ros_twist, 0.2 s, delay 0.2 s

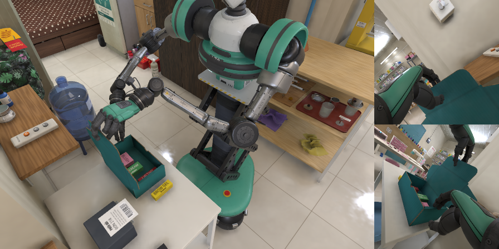R 493 -167 76, 33 39 -86, 55 65 51, 36, tips 15 21 124, 24 72 125, 7 73 126, -10 40 66, -21 39 59. L 597 -39 263, 64 0 -77, -77 0 -64, 30, tips 15 -24 124, 23 -69 125, 6 -69 125, -10 -40 66, -21 -39 59. Base. Camera 755 507 811, -48 -51 -71, -71 70 -2

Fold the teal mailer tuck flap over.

right_twist: {linear: {x: 0.000, y: 0.000, z: 0.000}, angular: {x: 0.00, y: 0.00, z: 0.00}}
right_gripper: {position: 0.035}
right_thumb: {thumb_x: 0.000, thumb_y: 0.000, thumb_z: 0.000}
right_index: {index_x: 0.000, index_y: 0.000, index_z: 0.000}
right_middle: {middle_x: -0.004, middle_y: -0.008, middle_z: -0.005}
right_ring: {ring_x: 0.000, ring_y: 0.000, ring_z: 0.000}
right_little: {little_x: 0.000, little_y: 0.000, little_z: 0.000}
left_twist: {linear: {x: -0.009, y: 0.000, z: 0.003}, angular: {x: 0.00, y: 0.00, z: 0.00}}
left_gripper: {position: 0.017}
left_thumb: {thumb_x: 0.000, thumb_y: -0.012, thumb_z: 0.000}
left_index: {index_x: 0.000, index_y: 0.011, index_z: 0.000}
left_middle: {middle_x: 0.000, middle_y: 0.013, middle_z: 0.000}
left_ring: {ring_x: 0.000, ring_y: 0.000, ring_z: 0.000}
left_little: {little_x: 0.000, little_y: 0.000, little_z: 0.000}
cmd_vel: {linear: {x: 0.000, y: 0.000}, angular: {z: 0.00}}
